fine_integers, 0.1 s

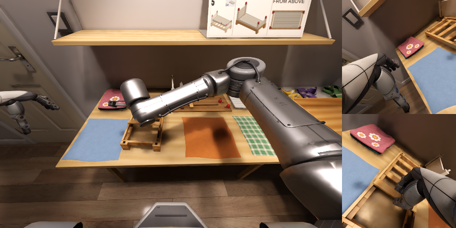R 506 135 855, -15 3 -99, 99 -1 -15, 17, tips 16 34 134, 25 67 135, 7 67 135, -11 67 131. L 432 496 960, 0 0 -100, -100 0 0, 104, tips 9 10 133, 25 -112 135, 6 -113 135, -11 -113 131. Base. Head 0 45. Camera 135 3 1282, 70 0 -71, 0 -100 0
50626,13544,85476,-21432,-21084,1276,1723,1579,3390,13439,2506,6716,13540,665,6750,13516,-1146,6683,13094,43156,49583,95986,22196,-22194,-3,10370,877,990,13309,2490,-11246,13485,644,-11257,13531,-1138,-11326,13128,0,0,0,14,7856

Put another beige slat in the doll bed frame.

50634,13554,85180,-21519,-20999,1103,210,1379,5090,12939,2319,5724,13254,600,6344,13389,-1128,6434,13033,43162,49587,95978,22206,-22204,-3,10370,877,990,13309,2490,-11246,13485,644,-11257,13531,-1138,-11326,13128,0,2,3,18,7856
